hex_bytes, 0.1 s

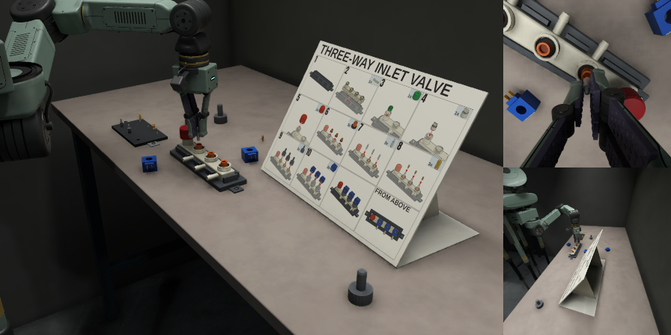R -129 455 1149, 0 100 0, -92 0 40, 6. Base. Camera 1391, -1 44 90, 100 2 0

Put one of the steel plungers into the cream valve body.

801803828800800800FFF800800800
